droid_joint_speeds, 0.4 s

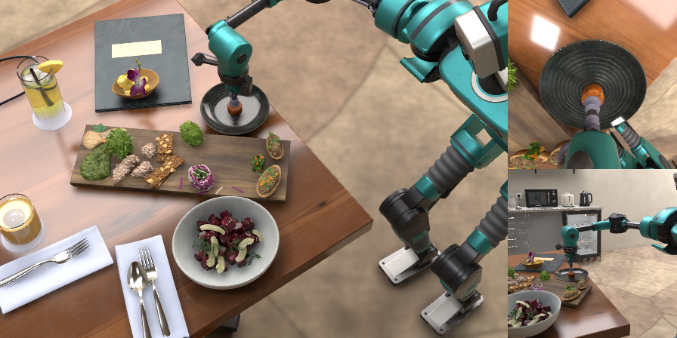R joints 114 79 -86 84 -92 85 -125, 436 -425 33, 0 0 -100, -76 -65 0, 40. Torso joints 301. Camera 1016 516 1397, -31 -46 -83, -83 56 0

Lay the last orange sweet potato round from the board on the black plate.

[0.18, 0.30, 0.20, 0.65, -0.39, -0.05, 0.36, 0.00, 0.000]
